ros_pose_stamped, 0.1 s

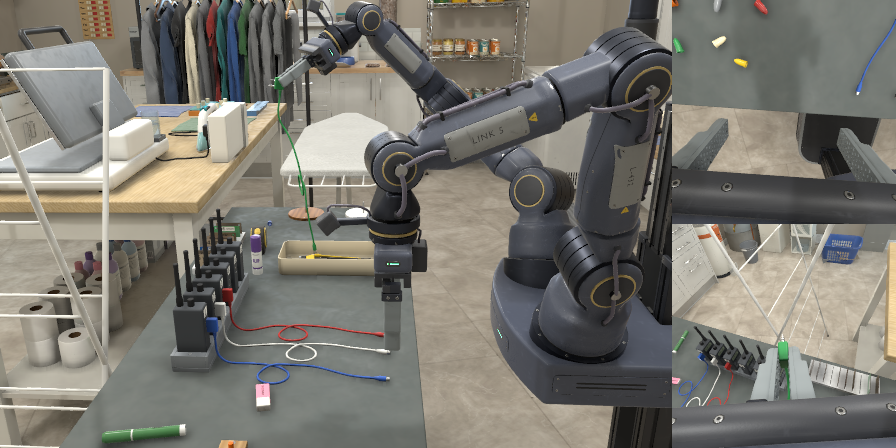R 624 -220 1260, 76 35 -54, 41 -91 0, 9. L 387 376 1006, 0 0 -100, 0 -100 0, 110. Base. Camera 391 1159 1426, 9 -94 -34, -100 -8 -2
right_pose: {position: {x: 0.6239, y: -0.2201, z: 1.2596}, orientation: {x: -0.858, y: -0.186, z: -0.467, w: 0.102}}
right_gripper: {position: 0.0087}
left_pose: {position: {x: 0.3875, y: 0.3765, z: 1.0057}, orientation: {x: 1.000, y: 0.000, z: -0.001, w: 0.000}}
left_gripper: {position: 0.1100}
base: {forward: 0.0000, left: 0.0000, turn_left: 0.000}

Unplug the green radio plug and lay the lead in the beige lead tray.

right_pose: {position: {x: 0.6221, y: -0.2507, z: 1.2667}, orientation: {x: -0.856, y: -0.193, z: -0.468, w: 0.105}}
right_gripper: {position: 0.0000}
left_pose: {position: {x: 0.3874, y: 0.3765, z: 1.0055}, orientation: {x: 1.000, y: 0.000, z: 0.000, w: 0.000}}
base: {forward: 0.0002, left: 0.0000, turn_left: 0.000}
